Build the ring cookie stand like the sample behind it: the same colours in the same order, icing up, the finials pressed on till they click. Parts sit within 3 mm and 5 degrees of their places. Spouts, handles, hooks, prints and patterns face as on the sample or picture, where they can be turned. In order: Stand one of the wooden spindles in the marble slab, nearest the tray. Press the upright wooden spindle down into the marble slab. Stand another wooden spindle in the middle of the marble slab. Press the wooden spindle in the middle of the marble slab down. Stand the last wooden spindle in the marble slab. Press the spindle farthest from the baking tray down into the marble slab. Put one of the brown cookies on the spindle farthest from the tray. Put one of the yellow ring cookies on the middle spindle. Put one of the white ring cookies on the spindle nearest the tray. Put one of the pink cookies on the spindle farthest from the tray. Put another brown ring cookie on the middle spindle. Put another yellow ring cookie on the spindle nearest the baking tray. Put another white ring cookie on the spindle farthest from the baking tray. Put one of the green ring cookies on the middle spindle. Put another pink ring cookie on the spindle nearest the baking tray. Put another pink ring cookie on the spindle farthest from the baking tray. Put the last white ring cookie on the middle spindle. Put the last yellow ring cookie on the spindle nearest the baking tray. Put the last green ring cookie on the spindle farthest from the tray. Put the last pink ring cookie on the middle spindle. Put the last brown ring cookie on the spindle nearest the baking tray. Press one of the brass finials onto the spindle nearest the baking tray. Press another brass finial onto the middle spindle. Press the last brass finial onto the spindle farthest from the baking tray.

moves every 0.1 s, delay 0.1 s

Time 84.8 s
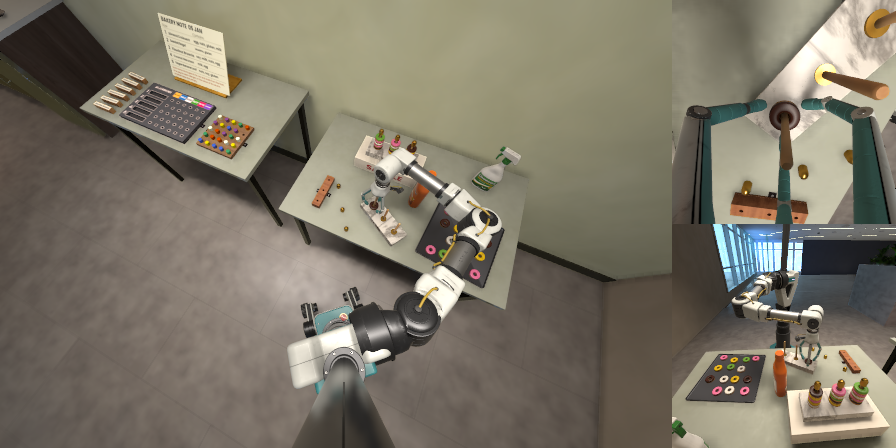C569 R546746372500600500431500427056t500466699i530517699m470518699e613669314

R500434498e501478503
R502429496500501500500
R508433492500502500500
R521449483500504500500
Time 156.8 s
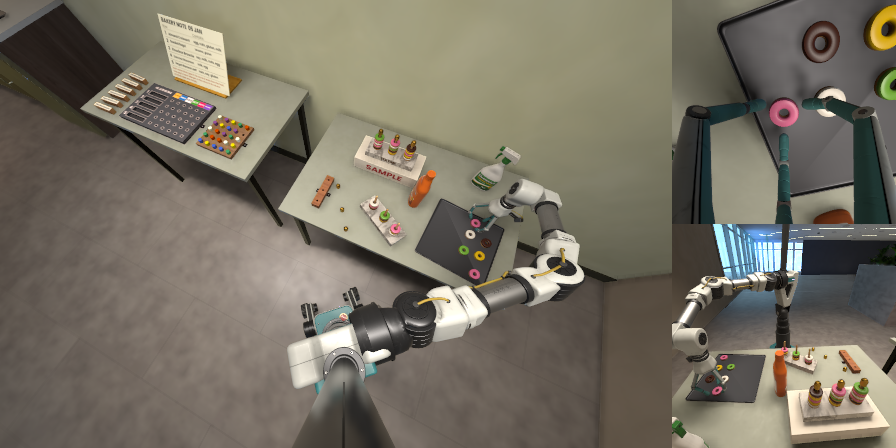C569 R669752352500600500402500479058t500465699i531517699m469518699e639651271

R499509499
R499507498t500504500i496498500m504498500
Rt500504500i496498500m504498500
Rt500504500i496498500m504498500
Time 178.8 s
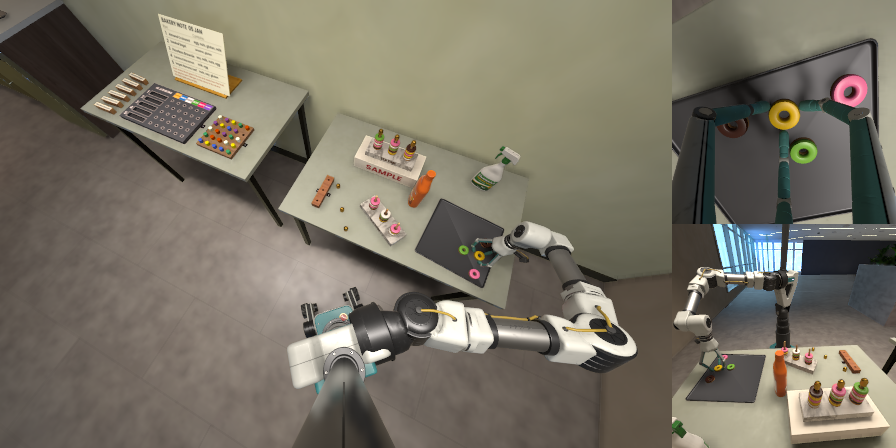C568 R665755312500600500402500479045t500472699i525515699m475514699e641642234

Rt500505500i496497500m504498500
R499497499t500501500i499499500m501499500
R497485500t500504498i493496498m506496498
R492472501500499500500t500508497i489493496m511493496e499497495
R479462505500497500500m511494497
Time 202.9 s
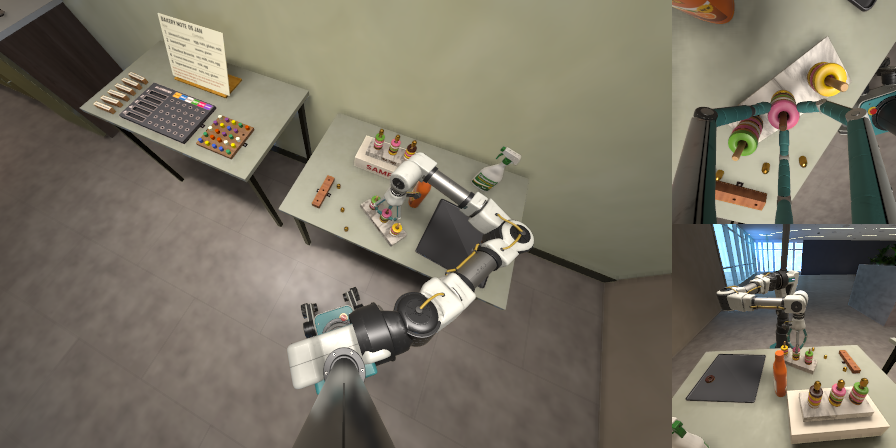C569 R557732355500600500445500417041t500472699i523513699m477513700e626661300

R499498499t500502500i498498500m502498500
Rt500499500i501500500m499500500
Rt500499500i501501500m499501500
Rt500498500i502501500m498501500
Rt500498500i502501500m498501500
R499498499t500495500i505503500m494503500
R499494499t500494500i505503500m494503500
R499481499i504502500
R500466498i502501500
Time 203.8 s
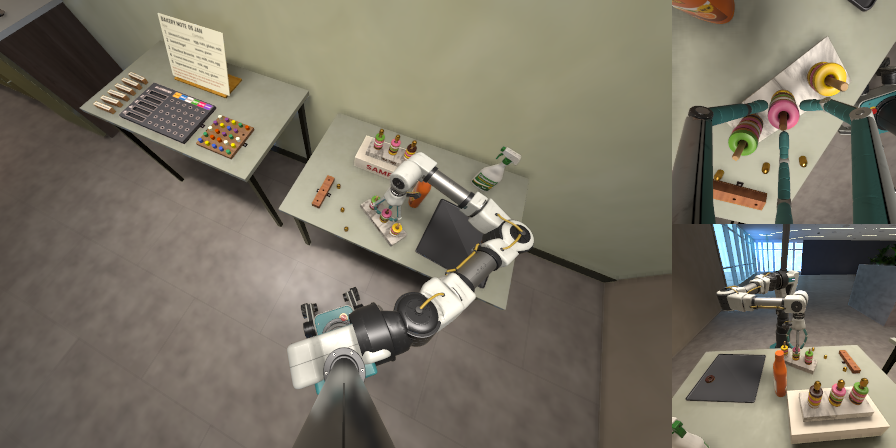C569 R557732355500600500445500417053t500467699i528516699m471517700e626661300

R507454497
R516453494500501500500
R533465490500503500500
R549481486499504500500
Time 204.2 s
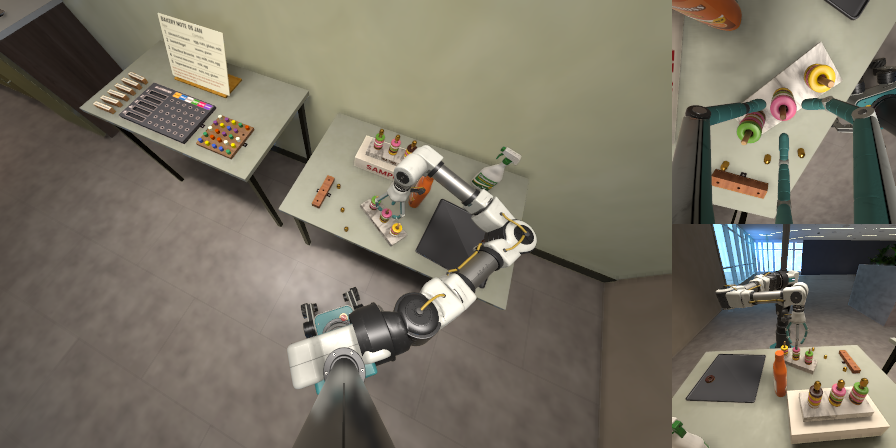C569 R558721355500600501445500417057t500465699i530517699m470517700e627658299

R563497484499505500500
R570507482500506500500
R573513481500506500500
R574516480500506499500
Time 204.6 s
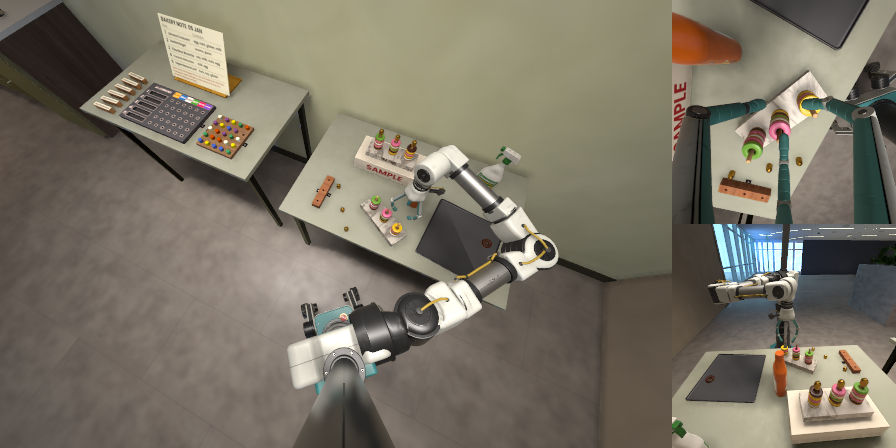C569 R574717351500600500441500419057t500465699i530517699m470517700e635654286

R574517480500506499500
R574518481500506499500e513481447
R574518481500506500500e510484450
R574518481500506500500e507487456
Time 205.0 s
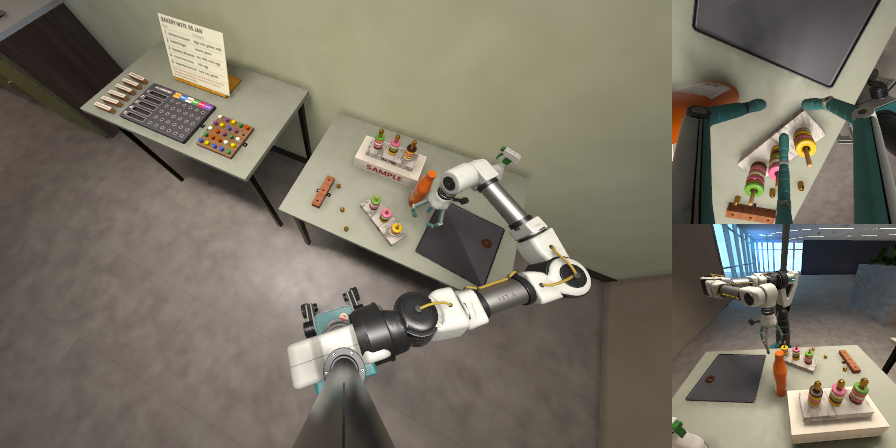C569 R597723346500600500436500423057t500465699i530517699m470517700e641648268

R574519481500506500500e505488460
R574519481501506500500e503489465
R574519480501507499500e502492469
R574519480501507499500
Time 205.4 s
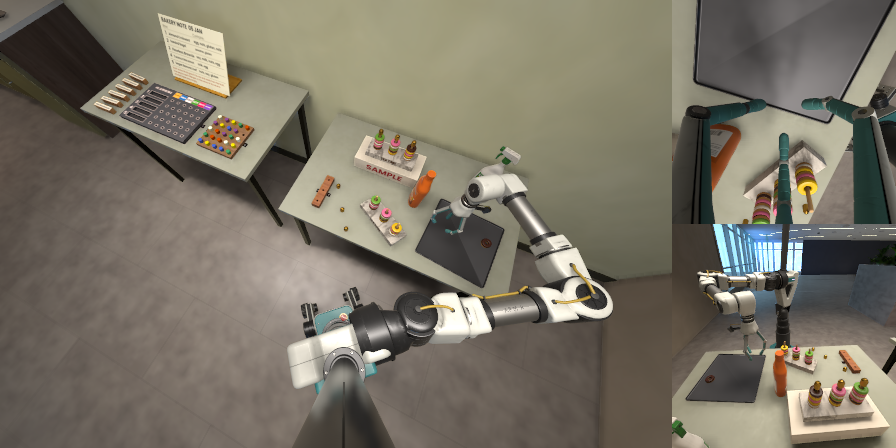C569 R619729341499600500431499427057t500465699i530517699m470517700e642644255

R573518480500507499500
R574519481500506499500
R574518481500506499500
R574519481500506499500e500503495
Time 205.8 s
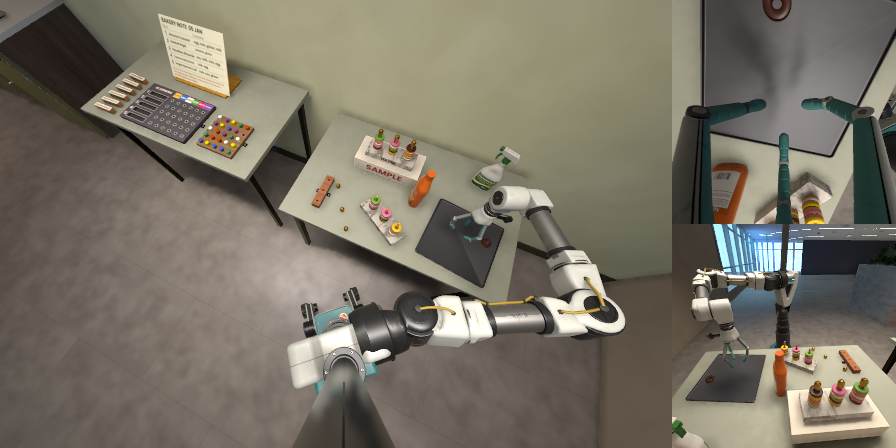C569 R641735335500600500426499433057t500465699i530517699m470517700e642642248

R573518481500506499500e501508501
R571519481501506499500
R561522484501505500500
R548525487501504499500
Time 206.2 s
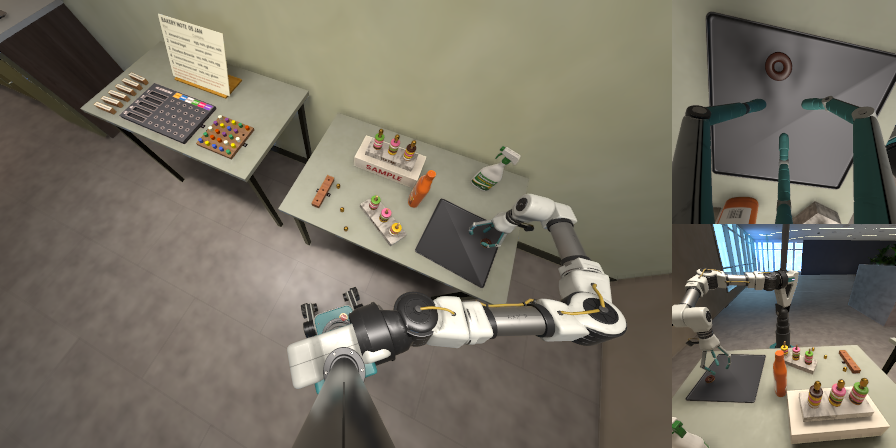C569 R664742330499600499422499437057t500465699i530517699m470517700e642643246

R531526491
R516524495
R506517497
hold
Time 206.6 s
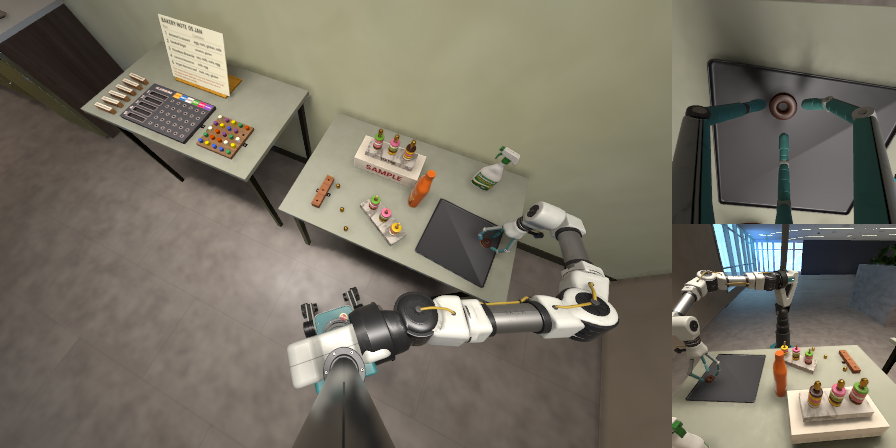C569 R675749327499600500420500440057t500465699i530517699m470517700e642645249

hold
hold
hold
hold
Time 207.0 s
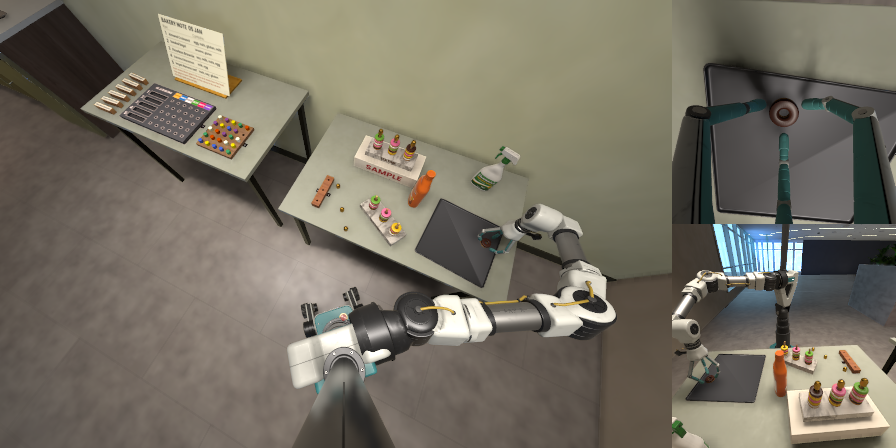C569 R677752327500600500420500440057t500465699i530517699m470517700e642645250

hold
hold
R498498499
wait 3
R499503498t500502500i498499500m503499500
R499508498t500504500i496498500m504498500
R499510498m504497500
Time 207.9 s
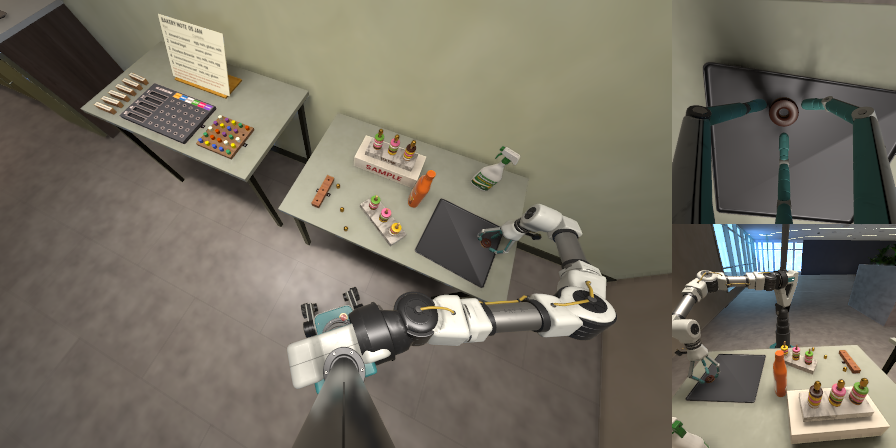C569 R676753327500600500420500440055t500466699i529517699m471517700e642645250

R498508499t500504500i496498500m504497500
Rt500504500i496498500m504497500
Rt500504500i496498500m505498500
Rt500504500i496498500m505498500
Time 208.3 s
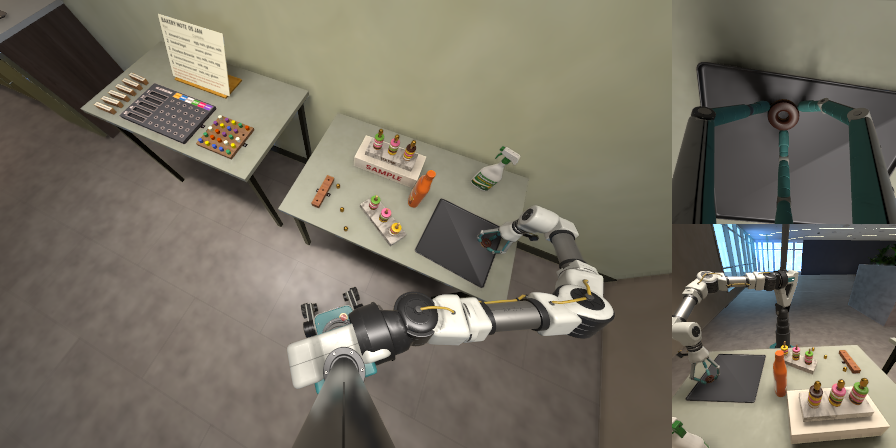C569 R676756327500600500420500440043t500471699i524514699m476513700e642646251

R498497499t500499500i501500500m501500500
R494488499t500503499i495497498m505496498
R486478500t500508498i489494497m510493497
R471470502e500495490
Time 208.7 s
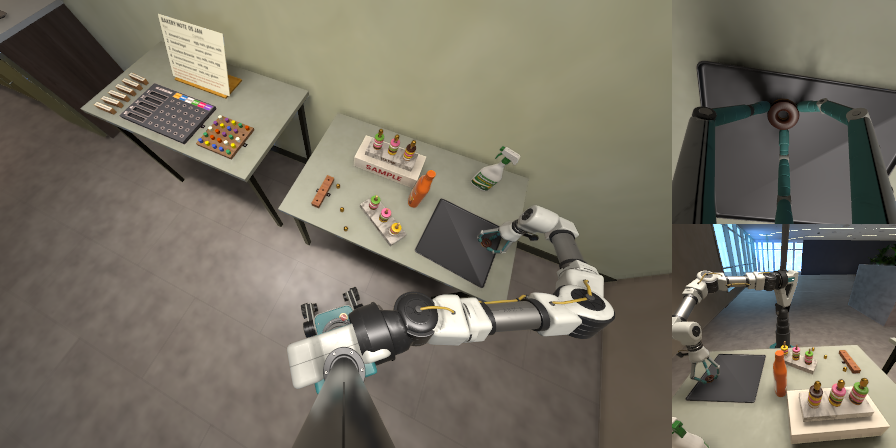C569 R676755327500600500420500440040t500472699i523513699m478513699e642646250

R456467504500499500500e500494490
R444468505i492494498e499492488
R436471506e499492492
R432473506500499501500e499493496
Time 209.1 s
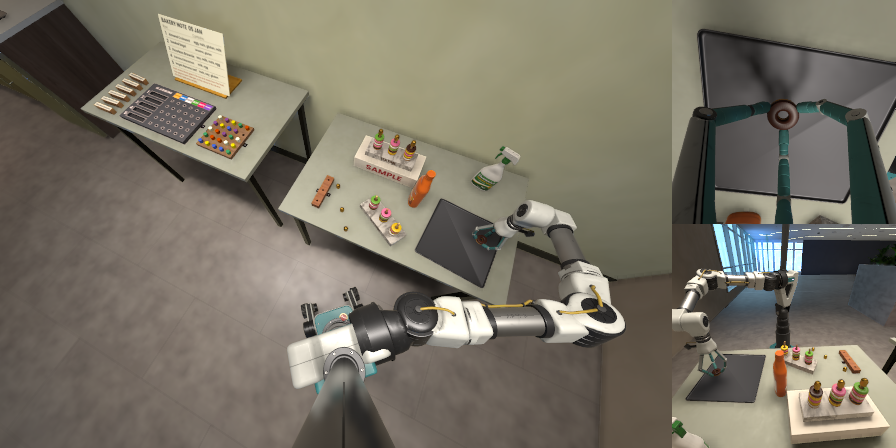C569 R663745328501600500420501439039t500473699i522513699m478512699e642643246

R429474507500498501500e499495500
R429474507e500498503
R429475506499498500500
R429475507
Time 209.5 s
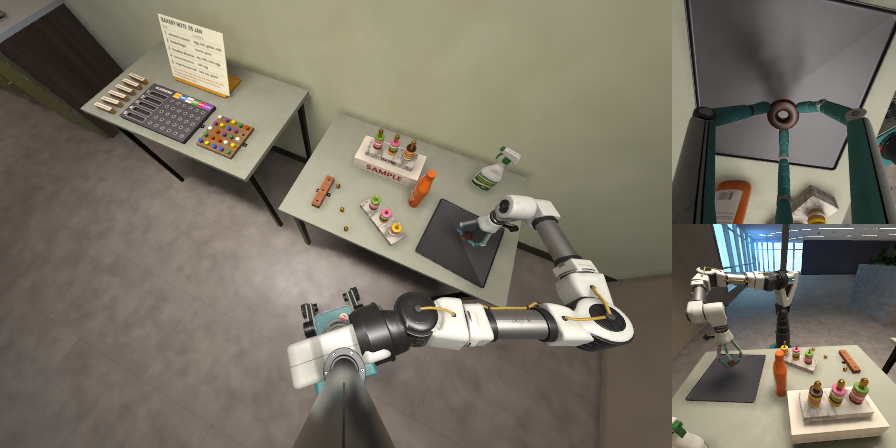C569 R642738331500600500421500438039t500473699i522513699m479512699e642640243

R429475506499498500500
R429475506500498501500
R428475506500498501500e500508522
R428475506
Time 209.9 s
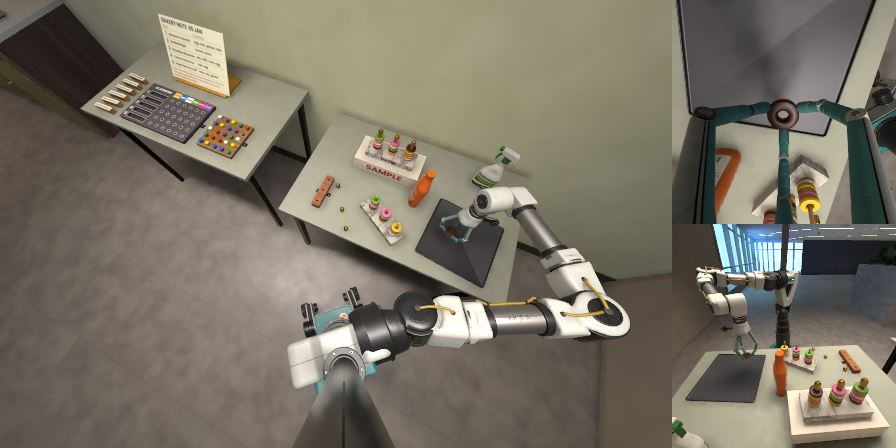C569 R621731333501600500423500437039t500473699i522513699m479512699e642640247

R428475507500498501500
R429475507
R429475507500498500500
R429477506
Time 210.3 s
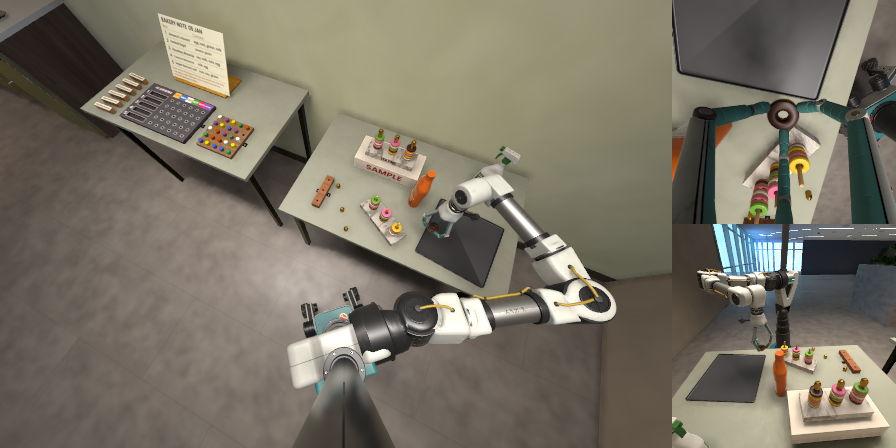C569 R600724336500600500424500435039t500473699i522513699m479512699e642643256

R429480506500498500500
R431487506
R435494505
R448501504
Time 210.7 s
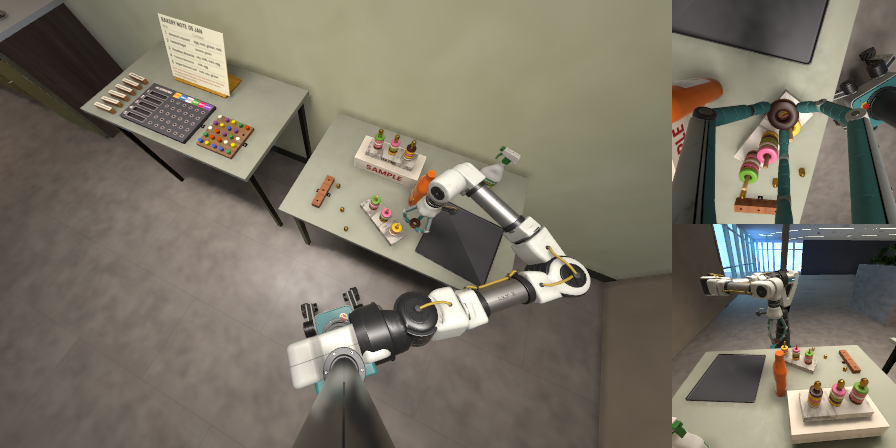C569 R579718338500600500425500434039t500473699i522513699m479512699e640648271

R462505503500499501500
R478505501
hold
R495500499m508493497
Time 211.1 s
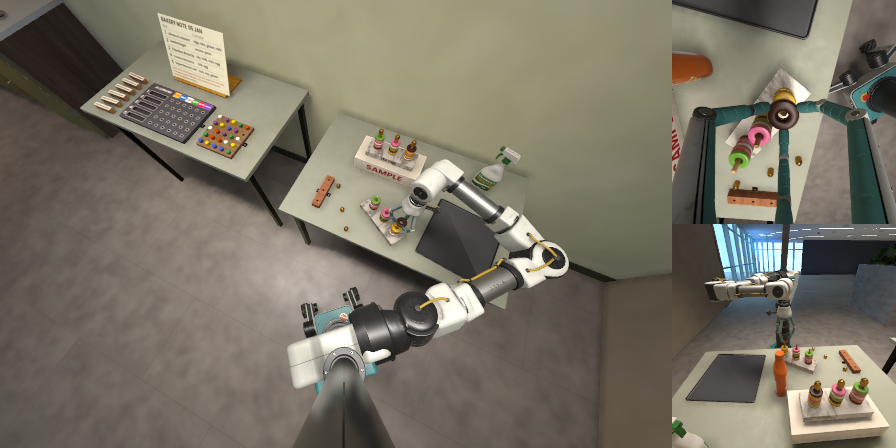C569 R568720339500600500425500433039t500473699i522513699m479512699e636653282

hold
hold
hold
R499509499
R499520499
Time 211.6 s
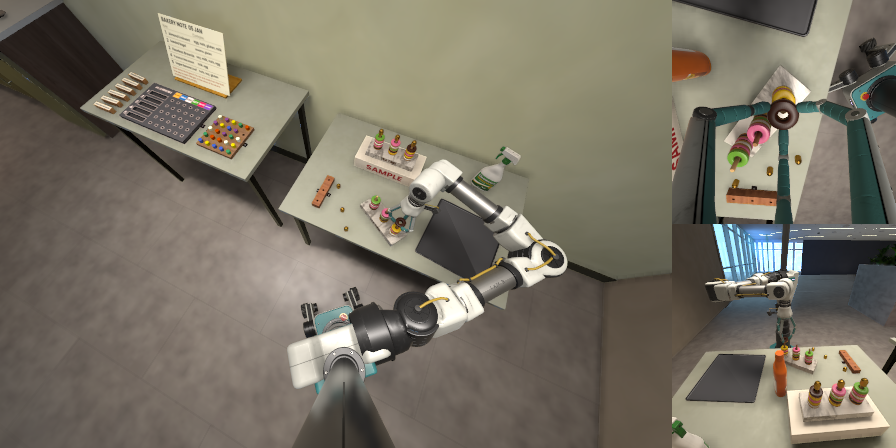C569 R567720339500600500425500433039t500473699i522513699m478512699e636653283

R499529498
R500532498
R500527498
R500519499
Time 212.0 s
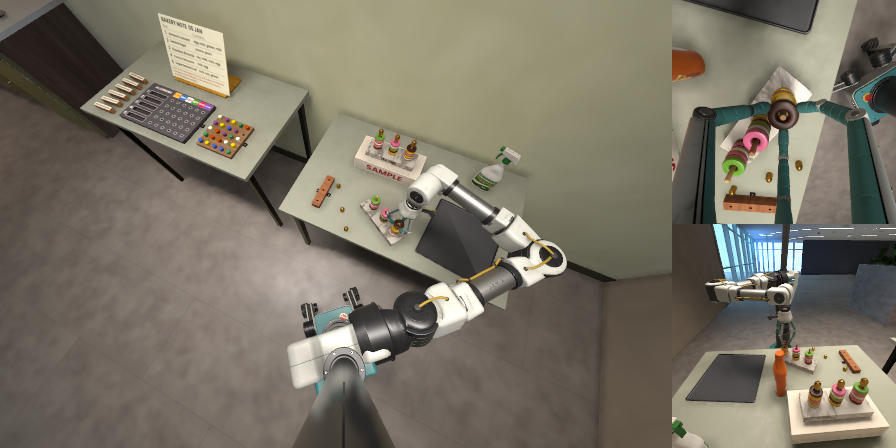C569 R567727339500600500425500433039t500473699i522513699m478512699e636654283

R500511499i492493497
hold
hold
hold
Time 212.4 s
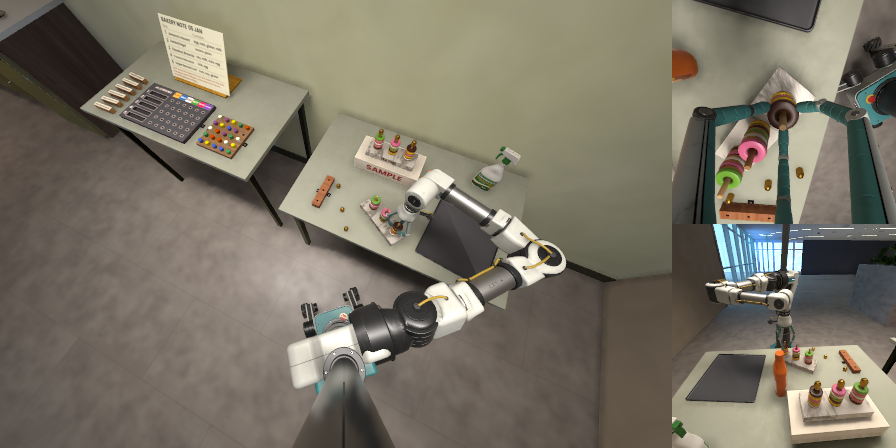C569 R567732339500600500425500433039t500472699i522512699m478512699e636654283

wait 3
R499500499
hold
hold
R500499499t500504499i496497499m504497499
Rt500501500i500500501m500500501
Rt500499500i501500500m499500500
R499499499t500498500i501501500m499501500
Rt500498500i502501499m498501499
R499498499500500499500t500497500i502501500m498501500
R499497499t500494500i506503500m493504500
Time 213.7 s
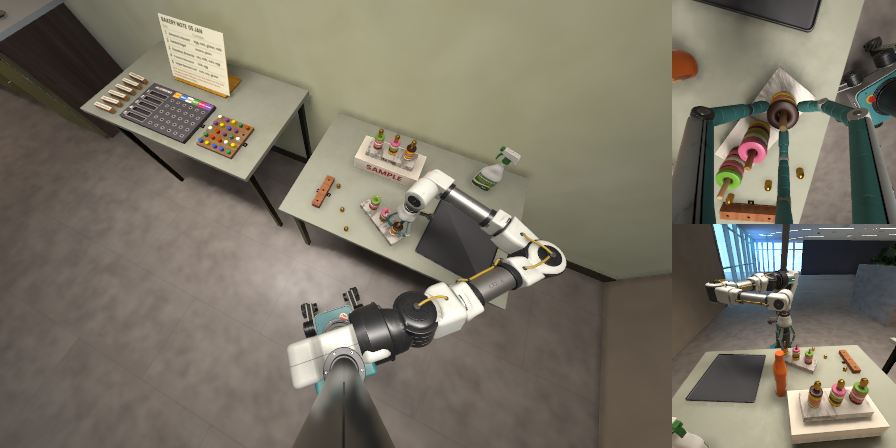C569 R567732339500600500425500433044t500470699i525514699m476513699e636654283

R499494499t500496500
R499481499i504503500m495503500
R499466499
R499456499
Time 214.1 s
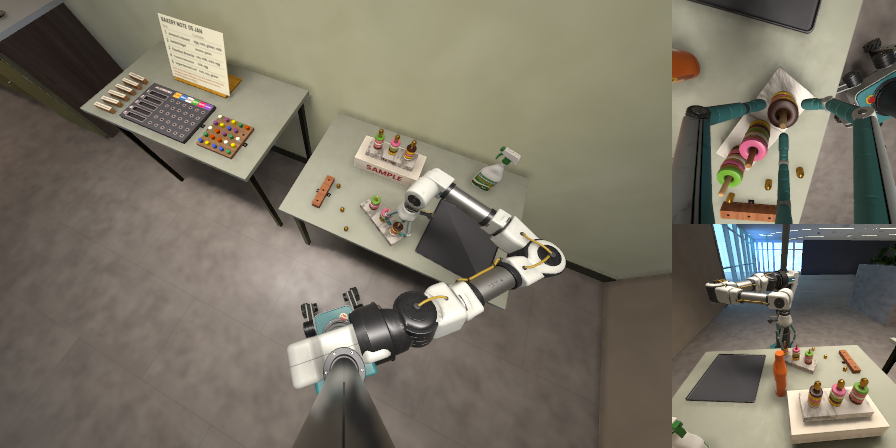C569 R567730339500600500425500433057t500465699i530517699m470517699e636654283

R499455499
R499467498
R499480499
Rt500499500
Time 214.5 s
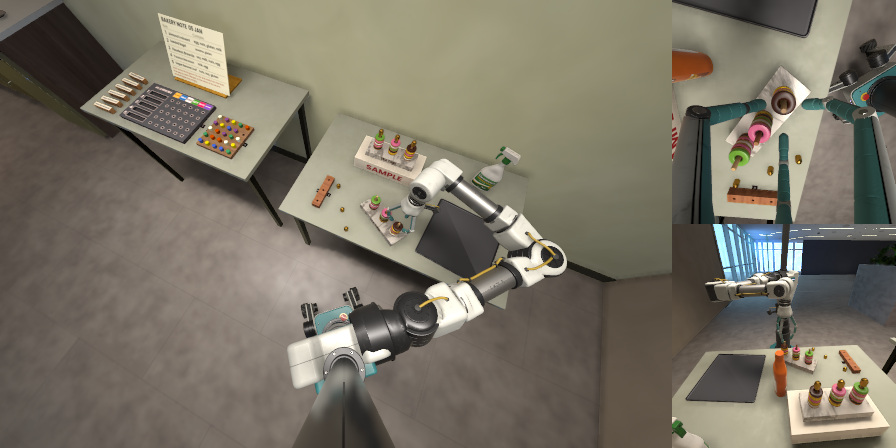C569 R567718339500600500425500433057t500465699i530518699m469517699e636653283

hold
hold
hold
R484499500500497500500t500502500i499499500m502499500
R467501502500493500500t500508500i497498500m504498500
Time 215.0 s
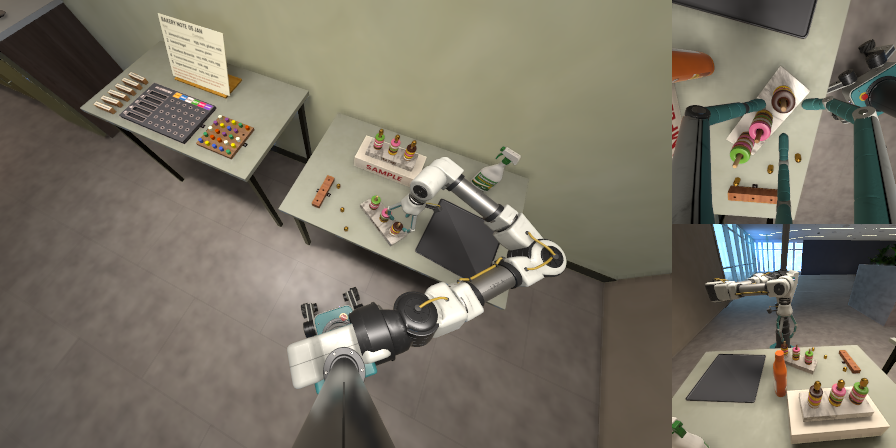C569 R567717339500600500425500433058t500464699i530518699m469517699e636653284

R448506504500488500500t500509500m504498500e478515543
R437513506500486500500t500504500i497498500m504498500
R432522506500485500500t500502500i497498500m504498500
R432530506500485500500i497498500m504498500
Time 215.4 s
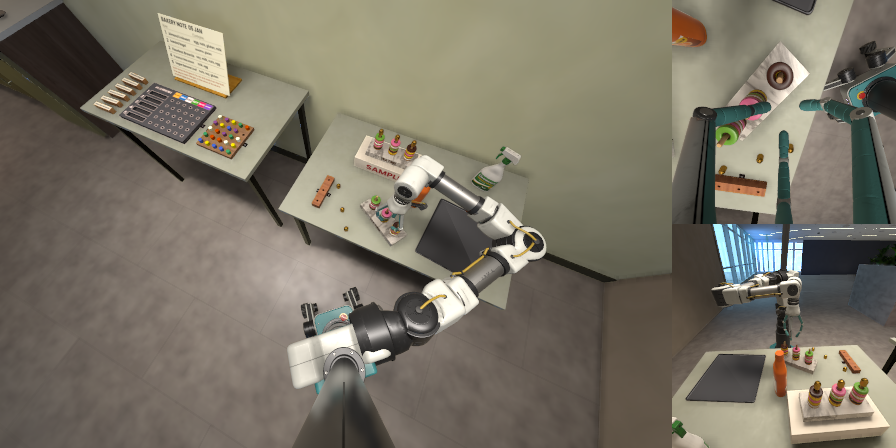C569 R553719341500600500433500425046t500472699i527515699m474515699e630657295

R433537506500485500500i497498500
R434541505500485500500t500502500i497498500m504498499
R434543505501485501500t500507499i492496499m509495498
R435543505501486501500t500500501i499500500m501500500
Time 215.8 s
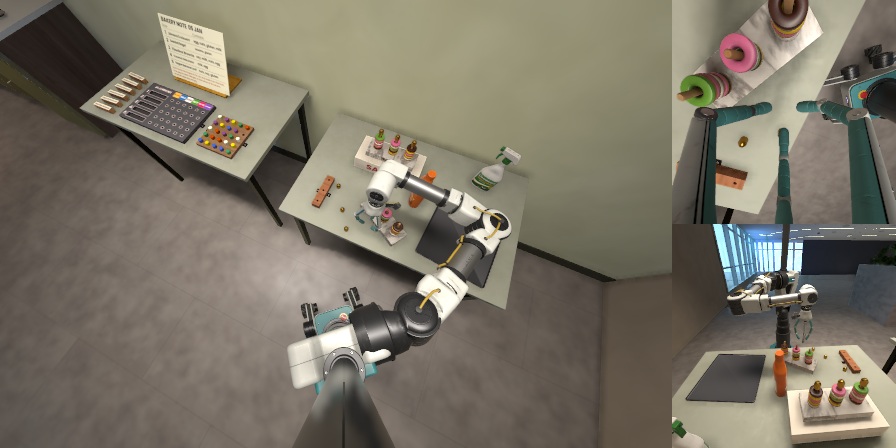C569 R533730343501600499446500416038t500475699i523513699m479512699e617665311

R441543504501487501500i501501501m496502501
R449542504501489500500t500496501
R464537502501492500500
R478530501i501500500e484513507
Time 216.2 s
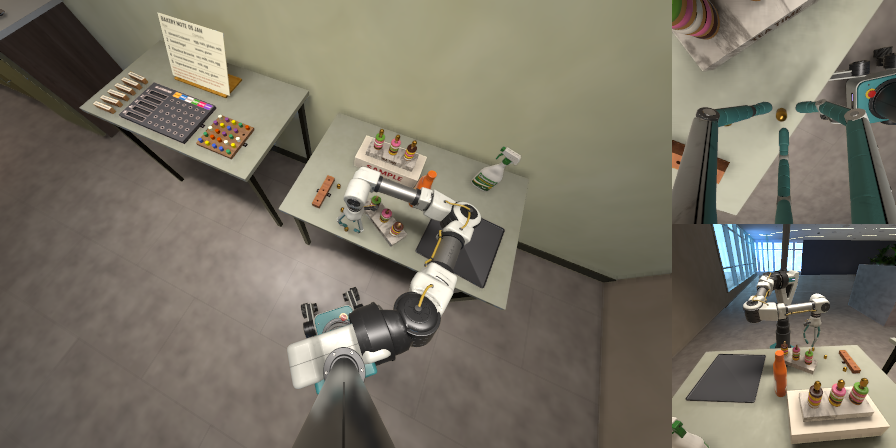C569 R516744344500600500458500409039t500474700i522513700m477513699e603674322

R489519500
R496510499500499501500
hold
hold
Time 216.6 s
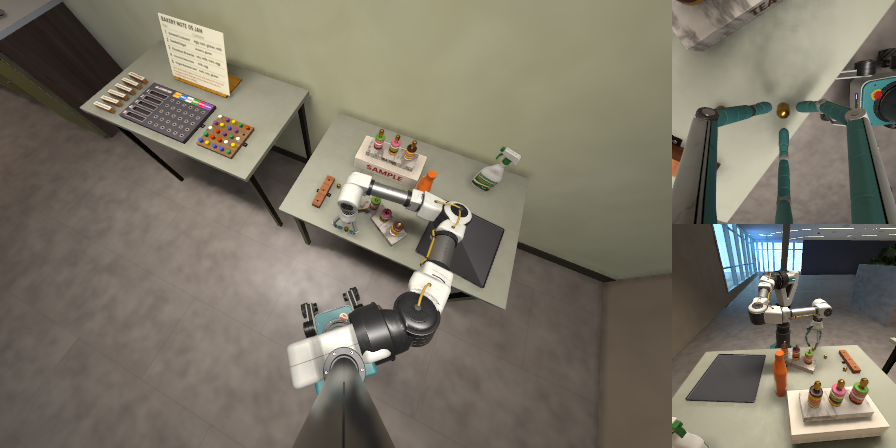C569 R512750345500600500460500408040t500474700i523513700m477513699e598678324

hold
hold
R499506499t500506500i496498500m504498500
R499513499
R499516499t500506500i496498500m504498500
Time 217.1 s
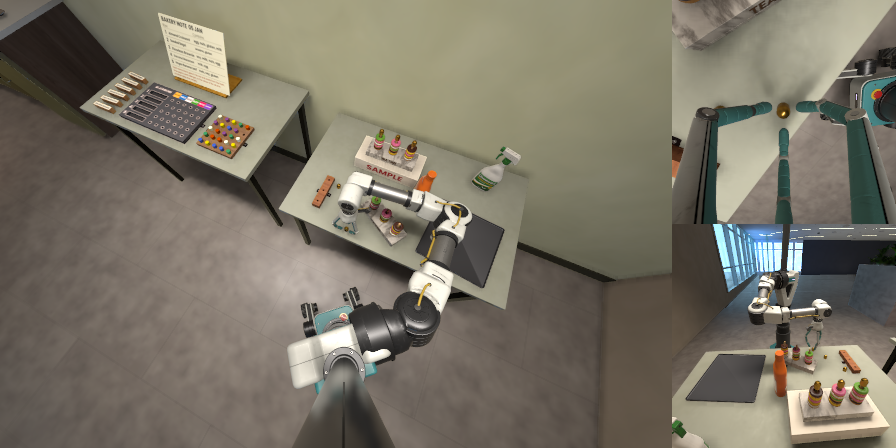C569 R512751345500600500461500408038t500475700i522513699m478513699e598678324

R499514499t500506500i496498500m504498500
Rt500506500i496498500m504498500
Rt500506500i496498500m504498500
Rt500506500i496498500m504498500
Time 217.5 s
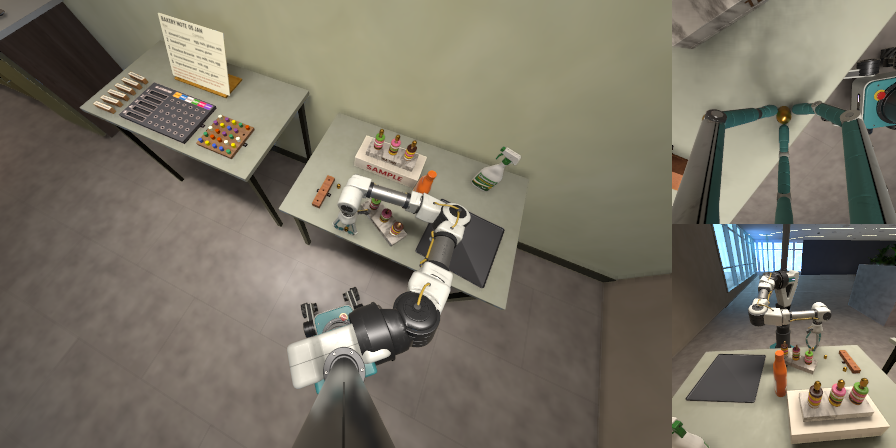C569 R512755345500600500461500408023t500484700i517510699m483510699e598680323

Rt500506500i496497500m504498500
Rt500504498i496497498m504497498
R501497499t500509496i488493495m512492495
R505486498t500515493i480488491m519488491
